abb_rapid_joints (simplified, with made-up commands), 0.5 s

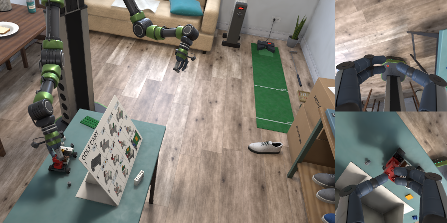R joints 48 34 57 26 -56 140, 554 -678 102, 5 -1 -100, -96 27 -5, 11, tips 0 -14 129, 12 14 131, -12 13 131. L joints 0 33 78 41 -104 106, 655 150 207, 0 0 -100, 5 -100 0, 20, tips 0 19 129, 12 -18 131, -12 -18 131. Torso joints 659. Base. Camera 1359 -1169 1142, -38 67 -64, 82 56 10
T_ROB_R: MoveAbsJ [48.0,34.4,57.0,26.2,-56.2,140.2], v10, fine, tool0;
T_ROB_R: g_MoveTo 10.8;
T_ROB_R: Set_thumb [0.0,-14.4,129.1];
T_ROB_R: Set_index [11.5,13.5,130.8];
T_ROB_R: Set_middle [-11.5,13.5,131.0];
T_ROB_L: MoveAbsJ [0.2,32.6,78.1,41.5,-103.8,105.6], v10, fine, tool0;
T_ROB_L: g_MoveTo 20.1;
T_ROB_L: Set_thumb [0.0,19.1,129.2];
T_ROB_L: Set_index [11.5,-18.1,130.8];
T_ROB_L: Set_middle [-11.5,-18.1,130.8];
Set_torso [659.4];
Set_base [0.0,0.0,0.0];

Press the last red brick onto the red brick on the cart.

T_ROB_R: MoveAbsJ [48.0,34.3,54.1,27.4,-53.2,138.4], v40, fine, tool0;
T_ROB_R: g_MoveTo 0.0;
T_ROB_R: Set_thumb [0.0,-8.4,125.0];
T_ROB_R: Set_index [11.5,9.2,128.8];
T_ROB_R: Set_middle [-11.5,9.2,129.0];
T_ROB_L: g_MoveTo 20.5;
T_ROB_L: Set_thumb [0.0,19.3,129.3];
T_ROB_L: Set_index [11.5,-18.4,131.0];
T_ROB_L: Set_middle [-11.5,-18.4,131.0];
Set_base [-0.1,-0.1,0.0];
